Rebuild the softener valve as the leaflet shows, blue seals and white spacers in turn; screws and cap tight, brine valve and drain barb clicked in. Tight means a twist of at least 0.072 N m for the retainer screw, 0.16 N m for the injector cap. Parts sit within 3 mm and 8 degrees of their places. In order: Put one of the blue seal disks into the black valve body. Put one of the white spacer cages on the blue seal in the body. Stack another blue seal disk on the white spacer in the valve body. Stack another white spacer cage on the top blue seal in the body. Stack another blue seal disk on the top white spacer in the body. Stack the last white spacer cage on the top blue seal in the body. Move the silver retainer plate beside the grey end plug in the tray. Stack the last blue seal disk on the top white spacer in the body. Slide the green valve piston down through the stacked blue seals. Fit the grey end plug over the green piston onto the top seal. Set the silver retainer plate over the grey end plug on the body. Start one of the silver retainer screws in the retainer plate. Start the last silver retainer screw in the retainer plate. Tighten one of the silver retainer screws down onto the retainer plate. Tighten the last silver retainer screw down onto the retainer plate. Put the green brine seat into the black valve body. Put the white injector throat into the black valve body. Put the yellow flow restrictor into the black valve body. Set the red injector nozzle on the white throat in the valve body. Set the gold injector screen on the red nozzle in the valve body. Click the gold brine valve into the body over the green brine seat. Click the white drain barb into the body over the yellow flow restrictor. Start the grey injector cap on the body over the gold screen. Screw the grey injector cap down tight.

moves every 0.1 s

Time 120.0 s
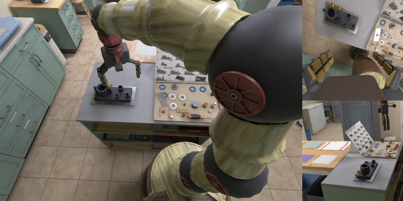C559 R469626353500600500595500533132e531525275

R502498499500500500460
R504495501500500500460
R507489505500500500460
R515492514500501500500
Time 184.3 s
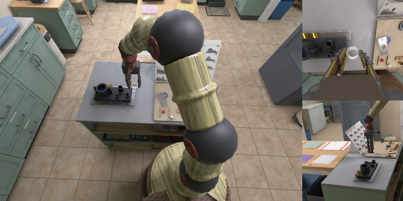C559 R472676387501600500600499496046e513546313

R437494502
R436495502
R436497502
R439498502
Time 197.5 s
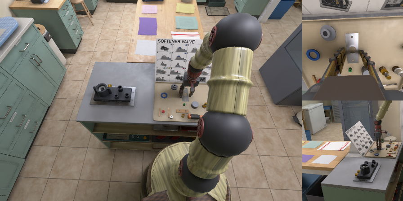C559 R560707388500600500600500496052e551554326

R499499499
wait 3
R498489499501500500505
R495480499
R483473499
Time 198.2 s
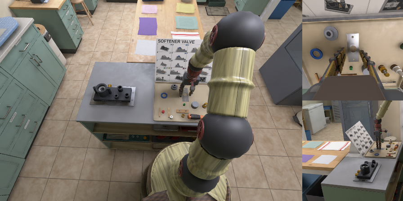C559 R560703388500600501600500496052e550552324

R469475498
R454479499
R446485500
R445494499499500500500
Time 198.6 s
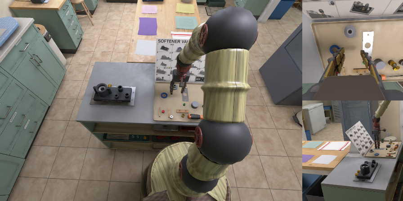C559 R541695389501600501600499496057e542547320

R450501499
R459507499
R469511499
R481513499
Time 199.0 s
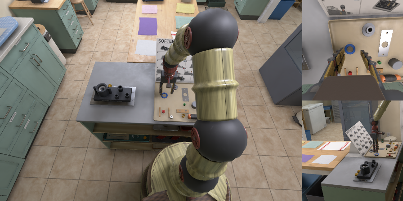C559 R526698388501600500600499496057e535549321

R491512499
R498507499
hold
hold
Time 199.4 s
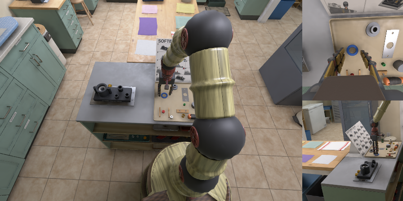C559 R524701388500600500600500496057e533551323

hold
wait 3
R501499500
hold
Re500498507
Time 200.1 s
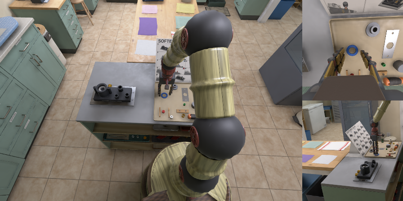C559 R524701389500600500600500496057e533551323

R501498499
hold
hold
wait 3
R500505500
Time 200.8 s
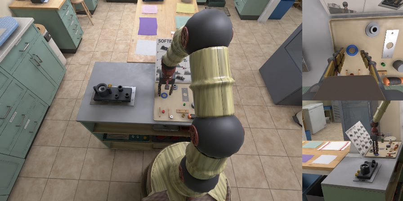C559 R524701388500600500600500496057e533551324

R499511501
R499513500
R500509499
R501504498
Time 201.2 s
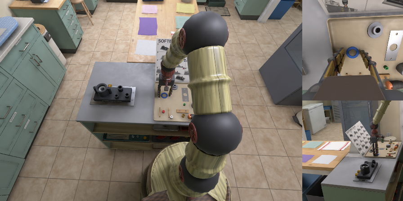C559 R524706389500600500600500496057e533553327

hold
hold
R500498500500500500485
hold
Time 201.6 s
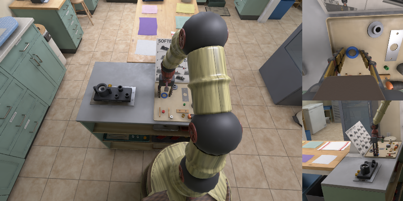C559 R524706389500600500600500496057e533554327

hold
hold
hold
hold
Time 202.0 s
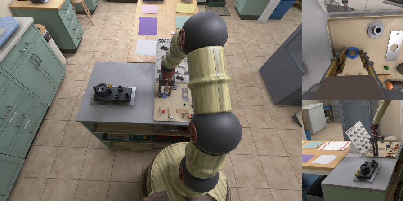C559 R524706389500600500600500496046e533554327

hold
hold
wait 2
R499489499
R494478499
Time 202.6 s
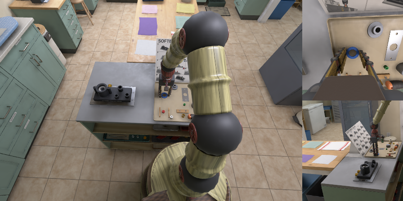C559 R524704389500600500600500496046e533553326

R481466499
R467463498
R454464500
R446469500
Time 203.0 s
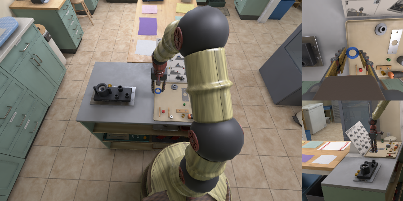C559 R509691389501600500600499496046e528547319

R442474500
R440477500
R440480499
R440482499
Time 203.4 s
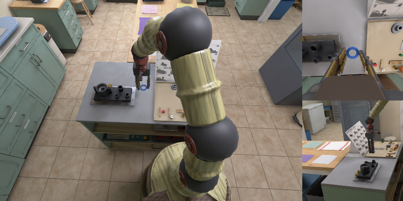C559 R485682389501600500600499496046e519545316

R440485499
R439486500
R439488500
R438489499
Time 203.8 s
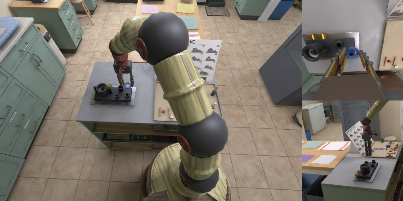C559 R464677389501600500600499496046e508548316

R438491499
R439494499
R441497499
R445499499
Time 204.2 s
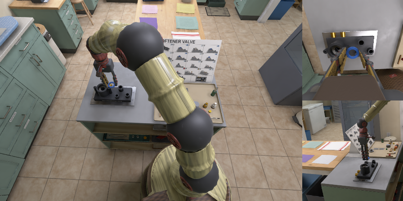C559 R436675388501600500600499496046e496554318

R453502499
R463505499
R477509499
R488509500
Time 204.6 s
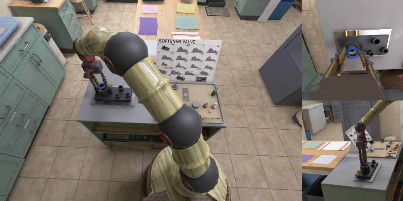C559 R422678388501600500600499496046e487561320

R496505500
hold
hold
R502499499
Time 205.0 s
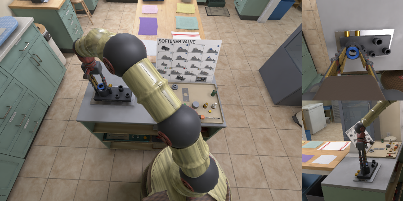C559 R421679388500600500600500496046e486562320

hold
hold
hold
R503497499
hold
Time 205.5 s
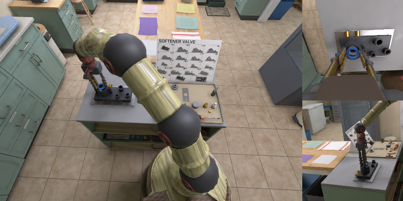C559 R421680388500600500600500496046e486562320

hold
R501498500
hold
hold
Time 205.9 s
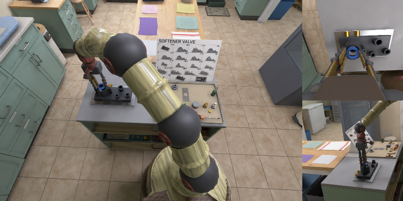C559 R421679388500600500600500496046e486563320

R502503499
R502507499
R502506499
hold
